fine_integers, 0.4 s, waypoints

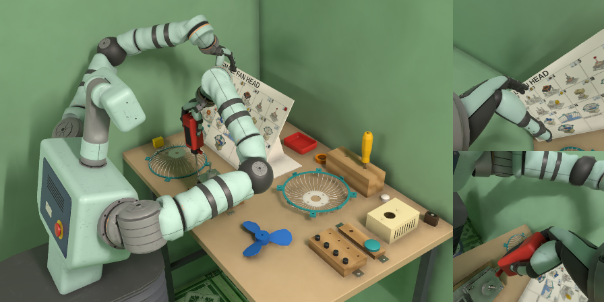R 433 84 241, -1 -1 -100, -26 97 -1, 35, tips 21 13 105, 18 62 105, 3 60 104. L 631 220 313, 0 0 -100, -94 -35 0, 81, tips 13 10 103, 18 -89 104, 3 -90 105. Base. Camera -168 -1111 1006, 43 73 -54, 84 -54 -5
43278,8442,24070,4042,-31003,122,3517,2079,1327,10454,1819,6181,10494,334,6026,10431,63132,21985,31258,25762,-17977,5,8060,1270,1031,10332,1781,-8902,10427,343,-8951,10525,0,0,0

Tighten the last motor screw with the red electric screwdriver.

43248,8465,24027,4651,-30938,22,1993,1851,4553,9457,1722,4586,10080,426,4622,9830,63126,21978,31229,25766,-17980,-1,8060,1269,1029,10332,1784,-8902,10427,339,-8951,10525,-1,4,0
